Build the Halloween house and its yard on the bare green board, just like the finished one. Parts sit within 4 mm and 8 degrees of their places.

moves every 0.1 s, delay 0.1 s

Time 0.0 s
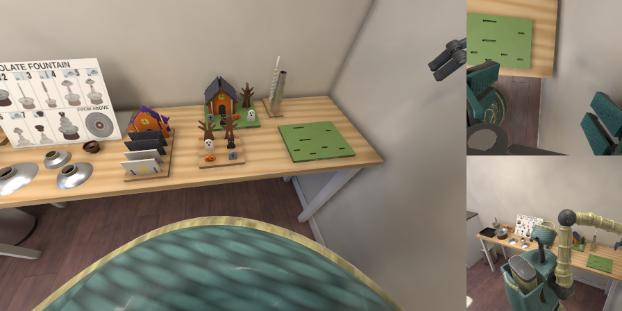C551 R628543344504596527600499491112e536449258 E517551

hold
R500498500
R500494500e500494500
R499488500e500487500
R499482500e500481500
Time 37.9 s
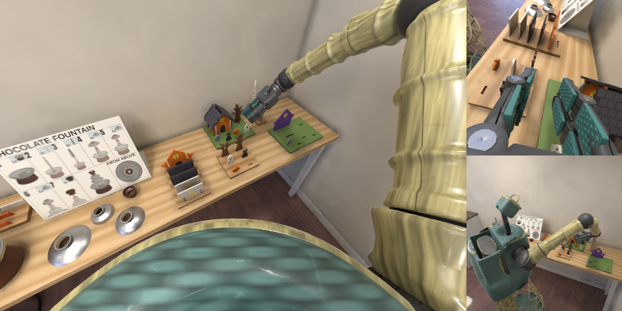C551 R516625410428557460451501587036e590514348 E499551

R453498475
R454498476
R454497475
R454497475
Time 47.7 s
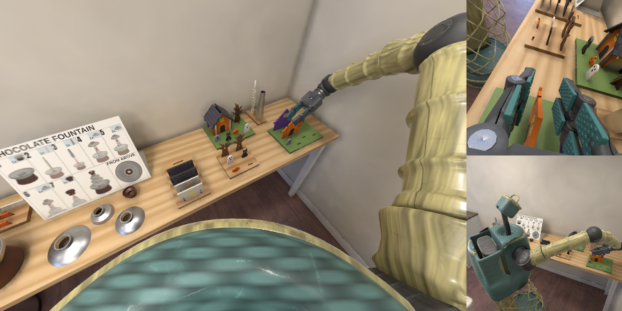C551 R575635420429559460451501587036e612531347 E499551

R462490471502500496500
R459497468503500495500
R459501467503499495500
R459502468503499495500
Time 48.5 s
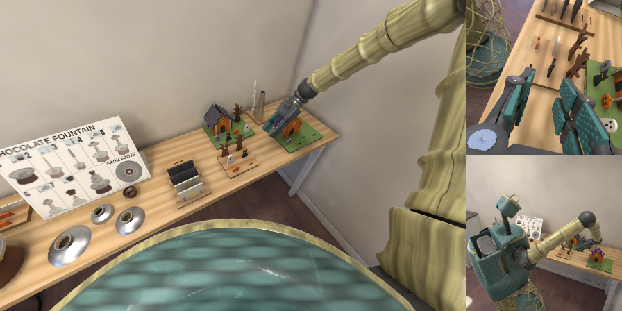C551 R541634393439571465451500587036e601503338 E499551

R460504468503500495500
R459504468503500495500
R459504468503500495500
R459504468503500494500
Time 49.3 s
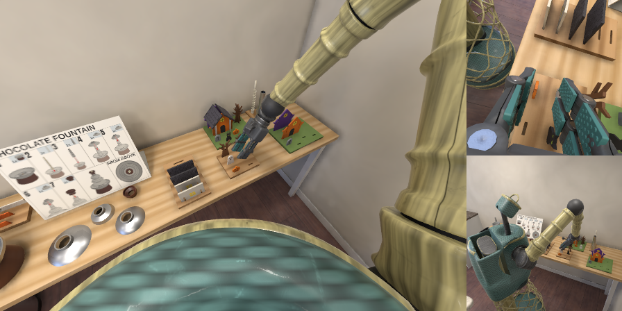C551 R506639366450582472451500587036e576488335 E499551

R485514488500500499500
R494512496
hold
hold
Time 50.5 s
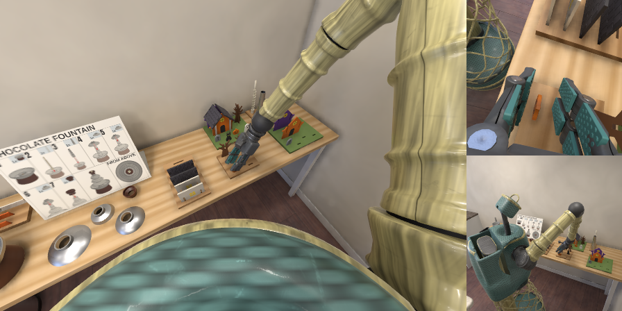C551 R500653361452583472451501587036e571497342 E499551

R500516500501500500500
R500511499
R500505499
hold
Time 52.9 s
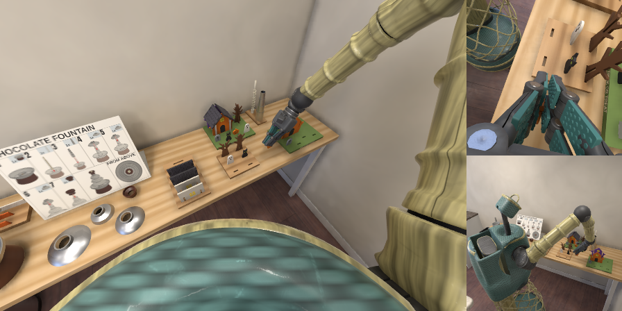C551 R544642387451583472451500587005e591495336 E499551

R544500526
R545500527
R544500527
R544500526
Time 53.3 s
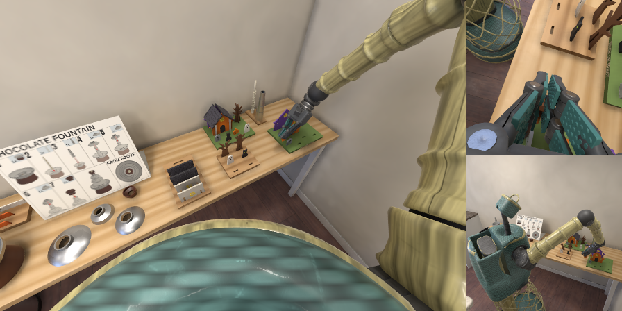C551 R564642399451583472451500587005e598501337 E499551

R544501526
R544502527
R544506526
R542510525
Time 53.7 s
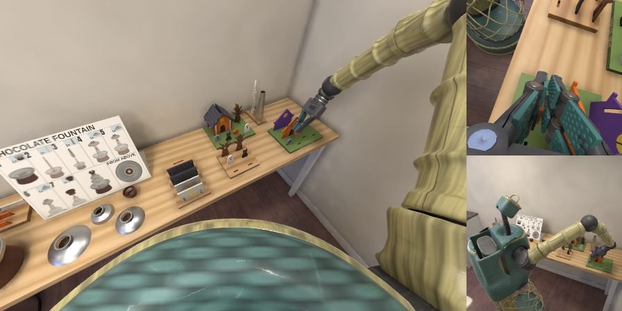C551 R583643410451583472451500587005e605509340 E499551

R535517521
R527523517
R514523509
R504518503
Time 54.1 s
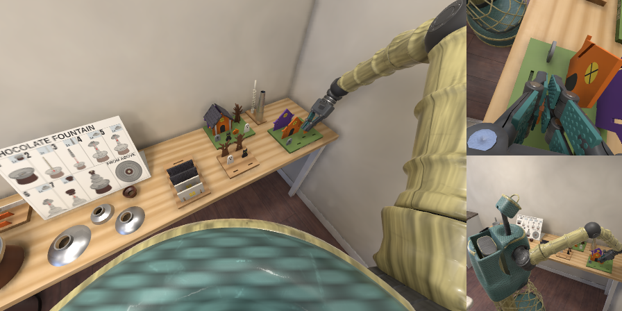C551 R598651418452583472451501587005e609522344 E499551

R499509500
R499502499
hold
hold
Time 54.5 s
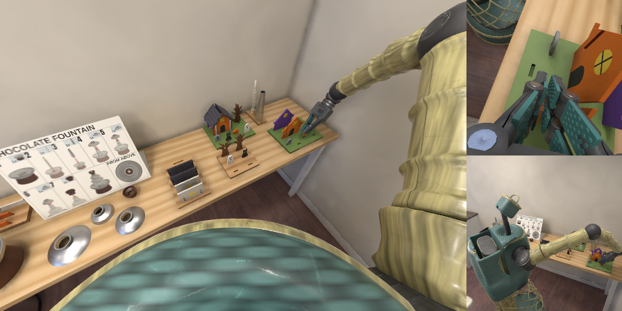C551 R598654419452583472451500587005e610526346 E499551

R499504500
R498508500
R498509499
R499508499
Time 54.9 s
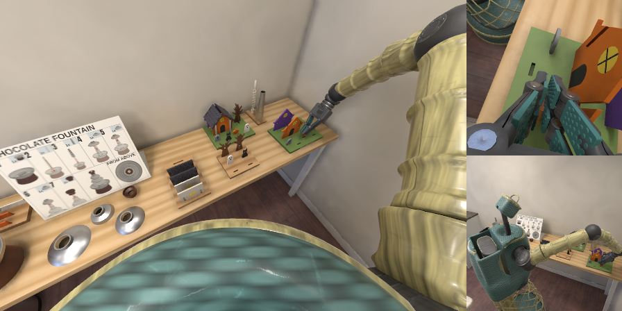C551 R598657419452583472451500587005e609527347 E499551

R500507500500501500500
R500507500
R499506500
R499503500
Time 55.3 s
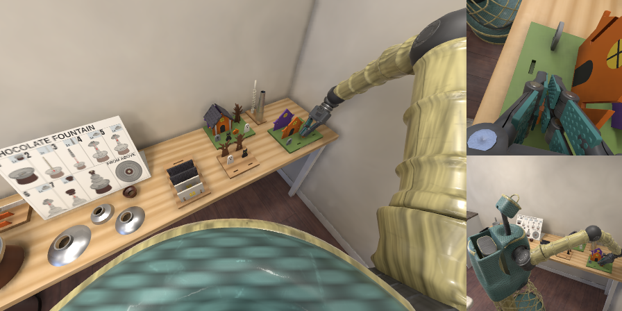C551 R598660419451583473452501587005e610530348 E499551

hold
hold
R500500500500500500530
hold
hold
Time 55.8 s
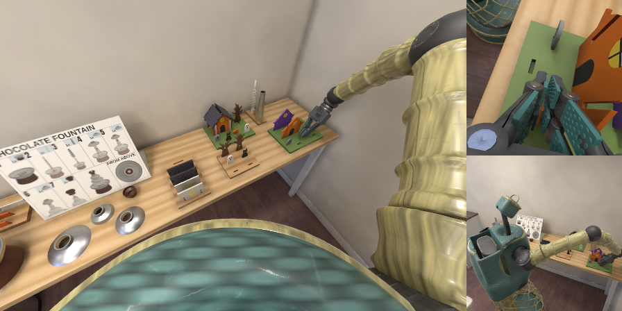C551 R598660419451583473452501587006e610530348 E499551

hold
hold
hold
R499495499
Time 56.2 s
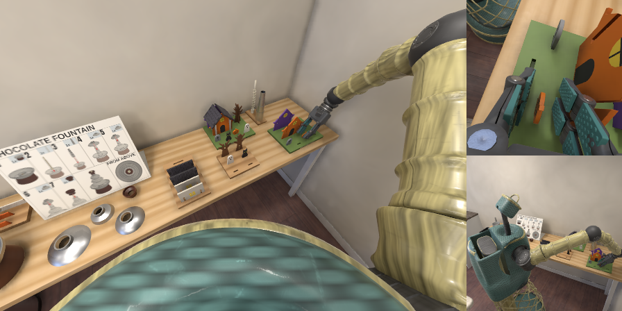C551 R598661419451583473452501587036e610530348 E499551

R499486499
R494478495500503500500
R485474486500508500500
R479477480500512500500
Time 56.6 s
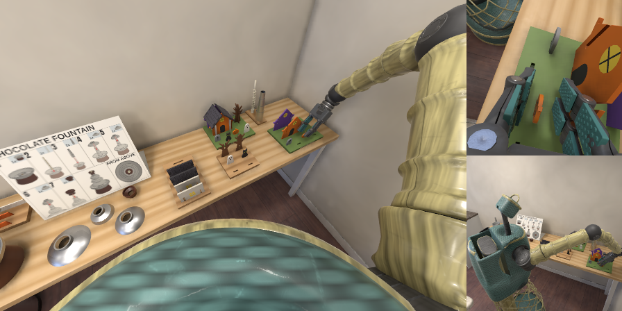C551 R597656418451583474453500588036e610526346 E499551

R479484481500516501500
R482490483500518501500
R484494485500518501500
R484494486500518501500
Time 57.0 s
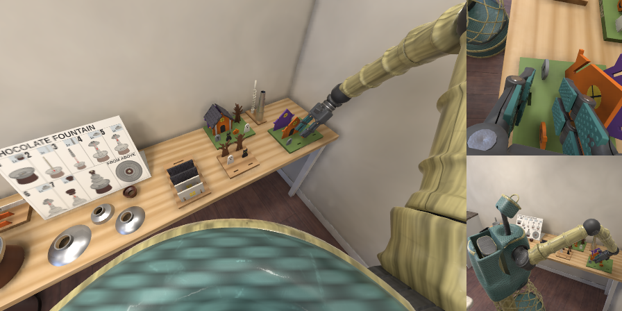C551 R589648410446583486474500597036e612512337 E499551

R484494485500518501500
R484494485501518501500e514484480
R484496485501518501500e515486480
R485496485500518502500e512487481
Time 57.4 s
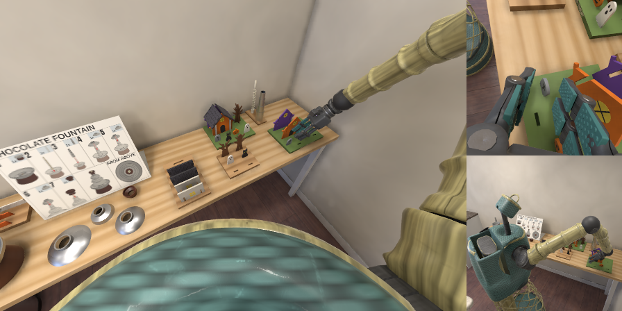C551 R582646404443582502502499600036e616503329 E499551

R484496485500518502500e512488481
R484496485500518501500
R484496485500519501500
R484496485501519501500
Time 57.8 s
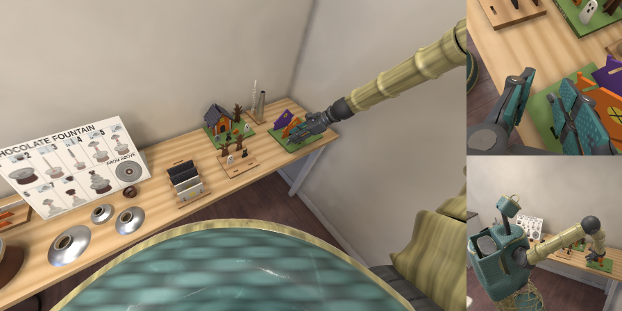C551 R575645397444581518529499596036e621498321 E499551

R484496485501518501500
R484496486500518501500
R483496487500518501500
R483497486500518501500
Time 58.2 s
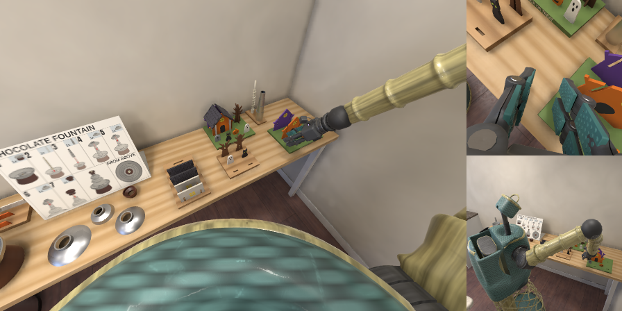C551 R568643391450580534555498584036e631498312 E499551

R483497486500518501500
R483496487500518501500
R483496488501518501500
R482496488501518501500
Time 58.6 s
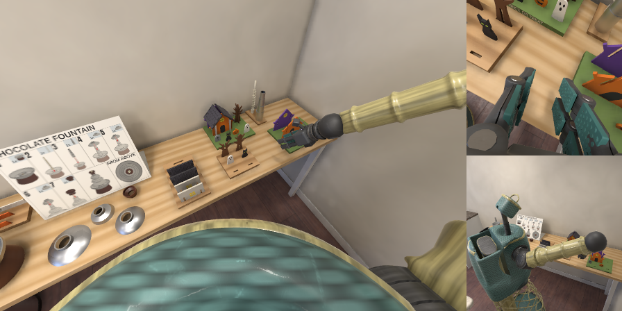C551 R560642386461580546576499565036e647510304 E499551

R482496488501518501500
R482496490501518501500
R481496491501518500500
R480496491502518500500
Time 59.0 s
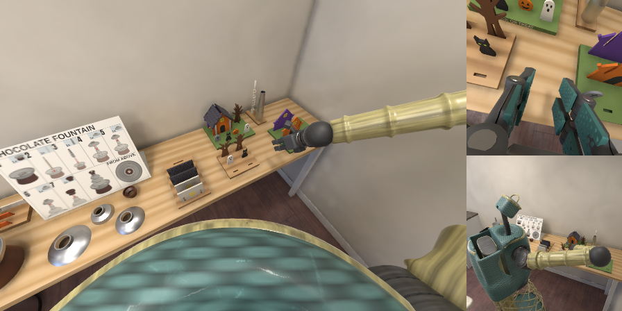C551 R553640381474579556591500542036e656526304 E499551

R479496491502518500500
R480496492501518500500
R480496493501518500500
R479496494501519500500
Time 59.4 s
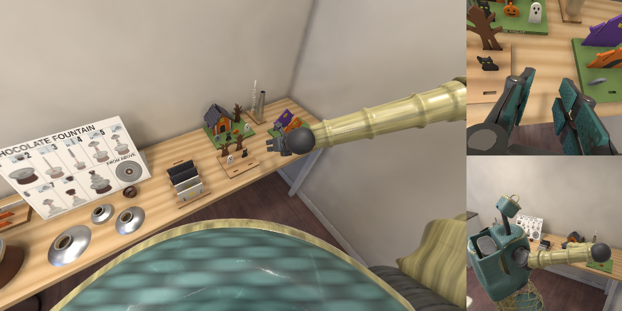C551 R545638377491577563599499516036e648529317 E499551

R479496495501519499500
R478496495501518499500
R478496496501518500500
R479496497501518500500
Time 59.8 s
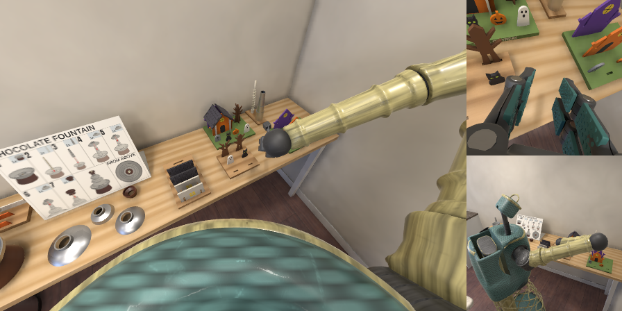C551 R536636374509576564599498488036e631527333 E499551

R479496498501518499500
R479495500501518499500
R478496501501519500500
R478496501501519500500
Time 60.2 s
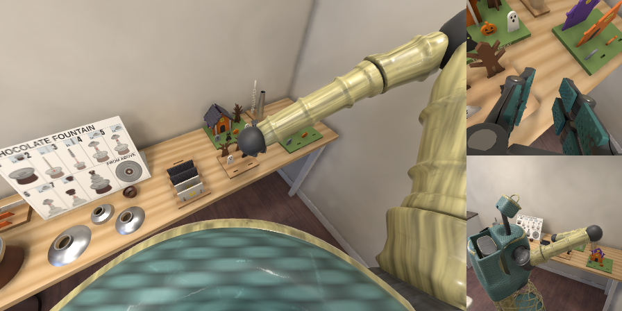C551 R527634374527575560592498461036e612526345 E499551

R478495501501518499500
R478496502501518499500
R479496502501518500500
R478496502501518500500
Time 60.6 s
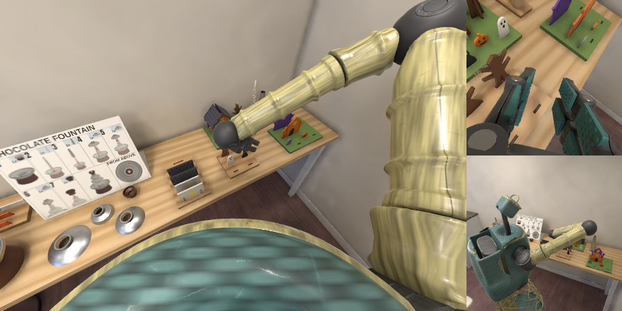C551 R517633374543574551577499437036e595527353 E499551

R477497501501518500500
R472498502501517500500
R467500503501515500500e453495507
R470504502500511500500e454491504
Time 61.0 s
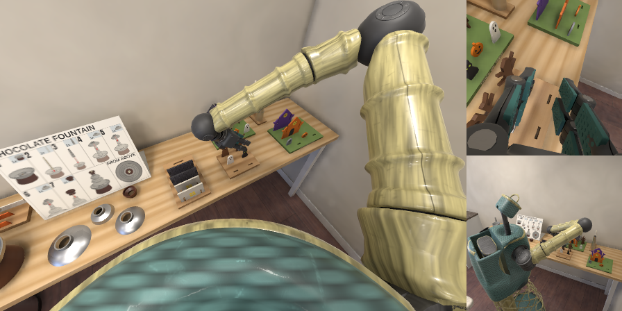C551 R507631375555574539558500418036e579530358 E499551

R480509501500506500500e470498503
R492510501e487504503
Re497503501
hold
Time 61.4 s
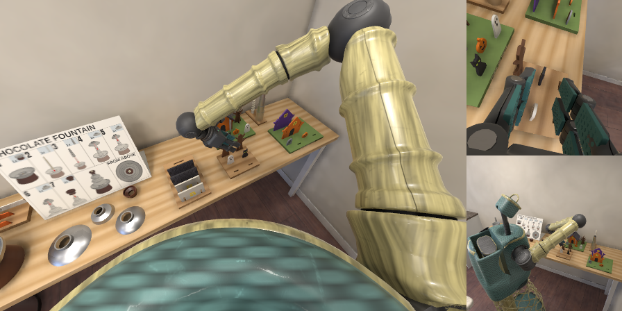C551 R498635376560573533548500412036e566528360 E499551

hold
hold
R500500500
R500502500
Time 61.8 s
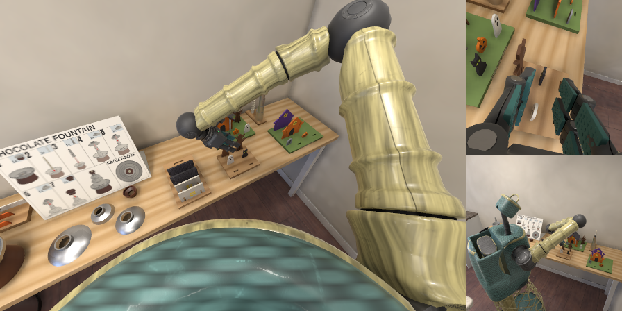C551 R498635376559573533549500413036e566528360 E499551

R500508499
R500515499
R501523500501500499500
R501528500
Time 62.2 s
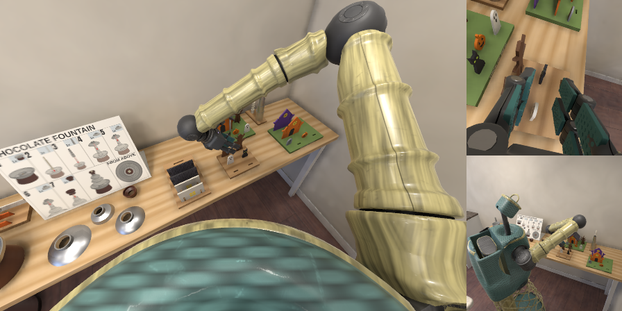C551 R498638376559573533549500413036e565530361 E499551

R500529499
R500526500
R500519500e499517505
R500513500e499511503
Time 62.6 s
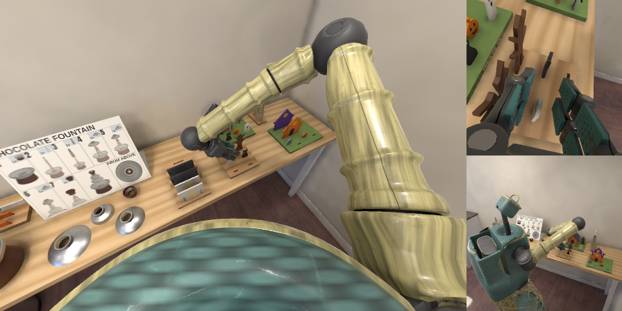C551 R498650376560573534548500413036e561538363 E499551

R500507500e498504501
Re499501500
hold
hold
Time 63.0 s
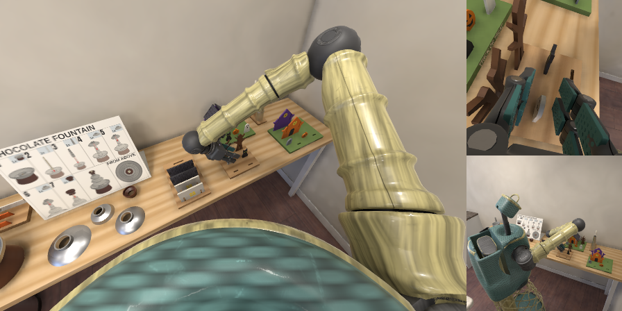C551 R498654376560573534549500413036e561541364 E499551

R500499500499500500464
hold
R500500499500500500500
R500500499
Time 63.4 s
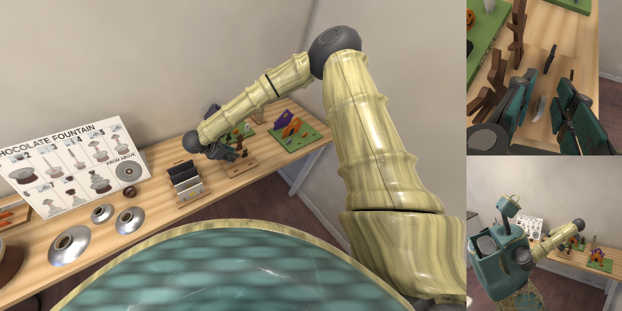C551 R498654376560573533549500413020e561541364 E499551

hold
hold
R500499500
R500491500
R500481500
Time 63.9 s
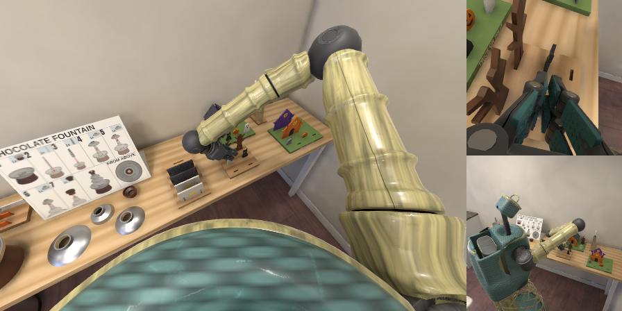C551 R498653376560573533549500413005e561540364 E499551

R504469502
R510461505
R521462509
R532467513e538479488
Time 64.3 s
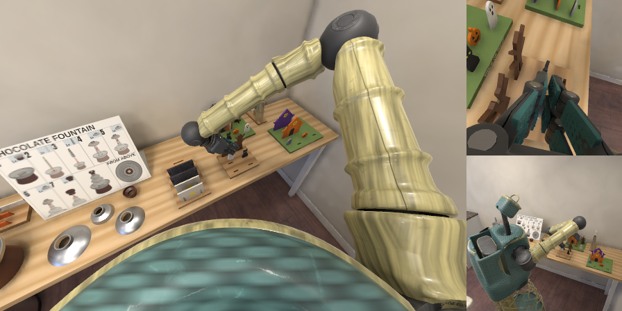C551 R500641377560573533549500413005e566532361 E499551

R541477517
R546487519
R547495520
R547498520
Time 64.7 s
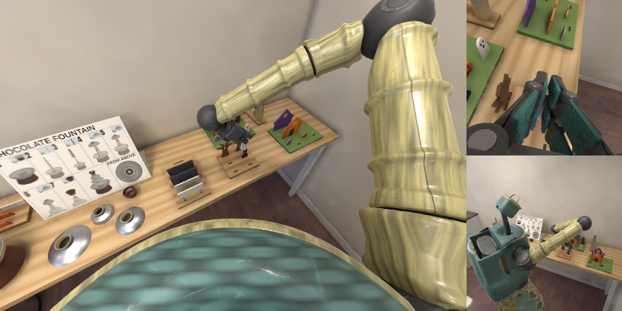C551 R517631384560573533549500413005e584525355 E499551

R547501520
R548503520
R548502520e539504485
R547502520
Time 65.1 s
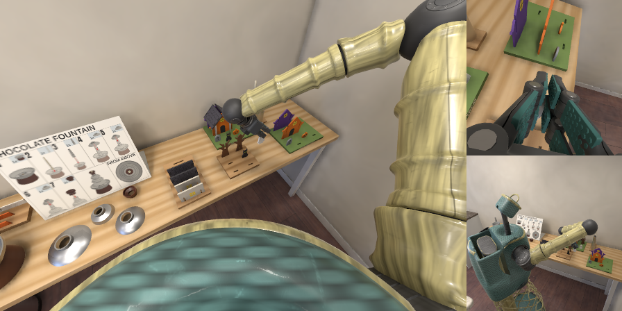C551 R538632393560573533548500413005e601524349 E499551

R548502520
R547502520
R547503519
R547503519
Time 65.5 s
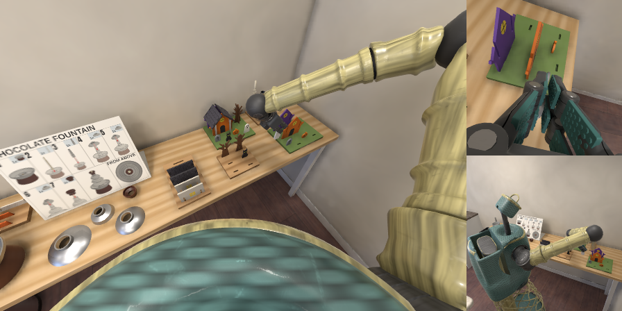C551 R559633401560573533548500413005e617525342 E499551

R548502520
R548501520
R547502520
R547503520
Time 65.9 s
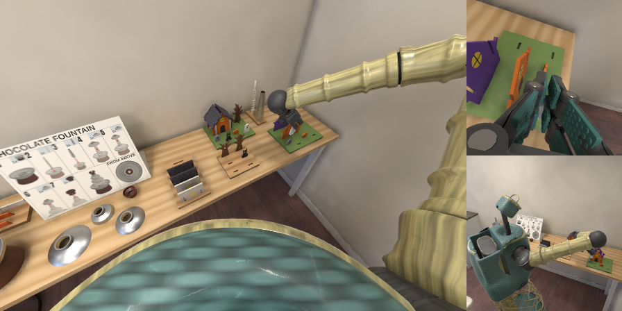C551 R580634410560573533548500413005e629527334 E499551

R547503520
R547504519
R546507519
R544512519
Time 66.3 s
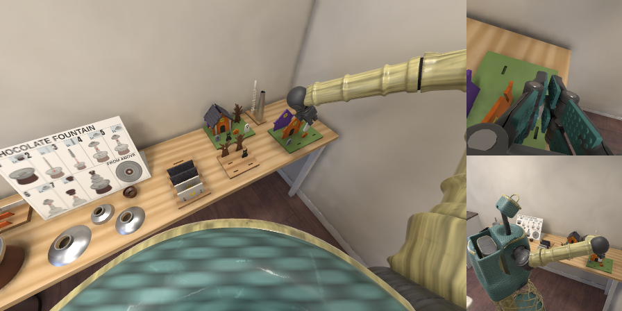C551 R601636419560573533548499412005e639530327 E499551

R538519516
R528524512
R515523507
R504518502
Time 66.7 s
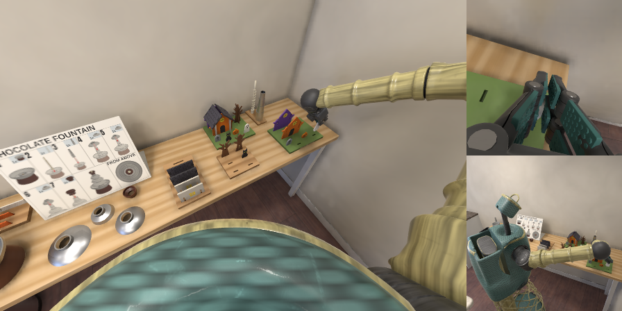C551 R618644426560573533548499412005e643536326 E499551

R498510500
hold
hold
hold
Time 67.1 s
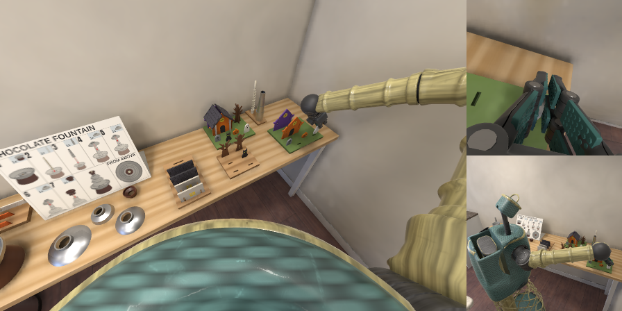C551 R619649426560573533549500413005e643539327 E499551

hold
hold
R499499499
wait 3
R499503500
R499507500
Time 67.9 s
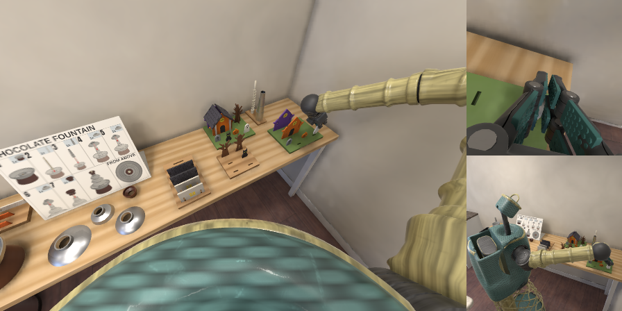C551 R619649426560573533549500413005e643539327 E499551

R500509499
R500508499
R499507500
R499507500
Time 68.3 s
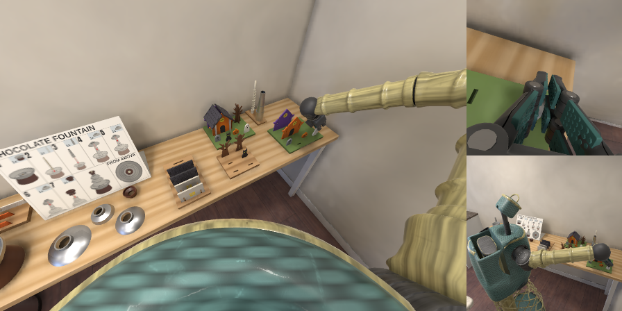C551 R619653426560573533549500413005e642540328 E499551

R499505500
R500503499
hold
hold
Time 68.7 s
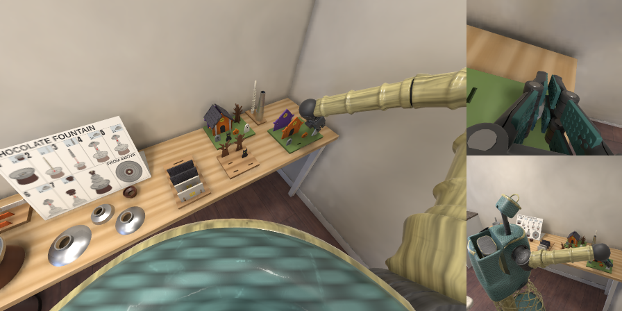C551 R619654426560573533549500413005e642541329 E499551

R500501500500500499530
hold
hold
hold
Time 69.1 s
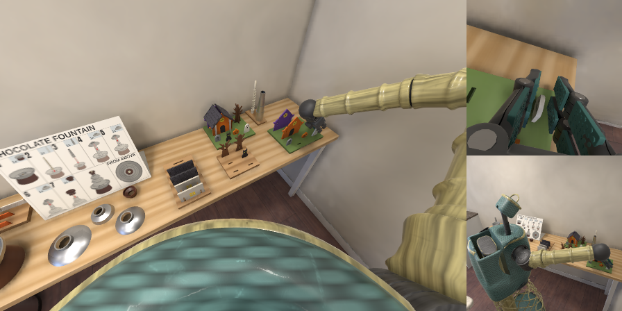C551 R619655426560572533549500413034e642541329 E499551

hold
hold
R499494500
R499486500e505497494
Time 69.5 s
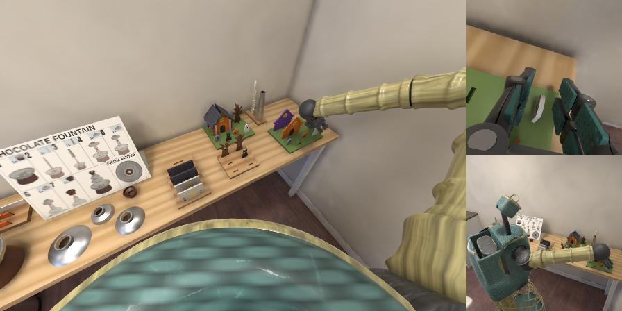C551 R619655426560572533549500413036e642541329 E499551

R498473499e506490490
R496461498
R490453497
R483451495500500499500
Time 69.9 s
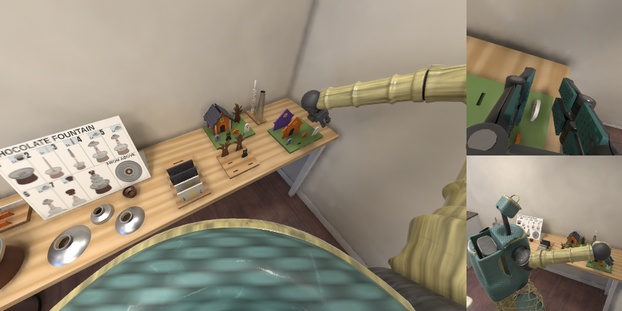C551 R617641426560572533549500413036e643537325 E499551

R473456492
R463464490500500499500
R456475487501500498500
R451485485
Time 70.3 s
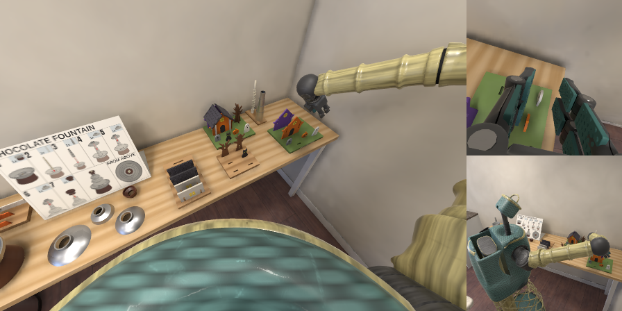C551 R605624422561572534549500413036e641527323 E499551

R449493485
R448499485500500499500
R448503484500500498500
R448504485
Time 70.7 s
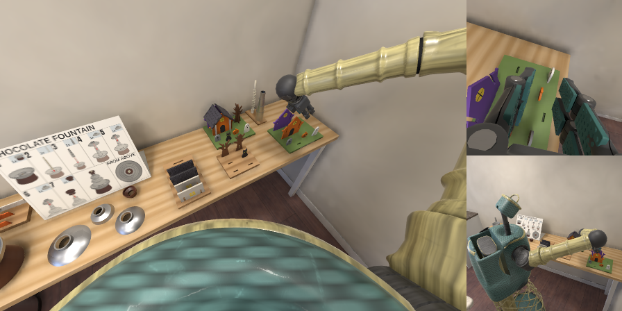C551 R583621415562570535549500413036e631521330 E499551

R448504484501501499500
R448503484e466499522
R449503484500500499500e465501522
R449503485500500499500e462501521
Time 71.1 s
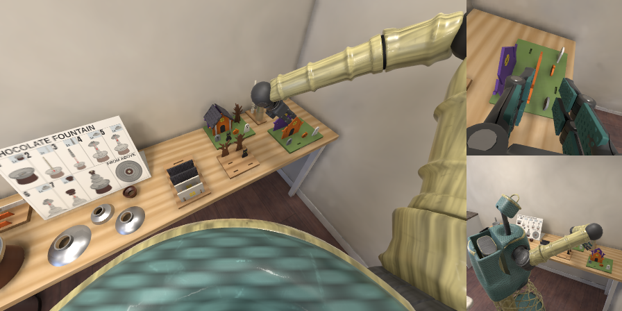C551 R560623409564568536549500413036e616520340 E499551

R448503485500500499500e459501520
R448503485501500499500e458502519
R449503484501500499500
R449503484500500499500
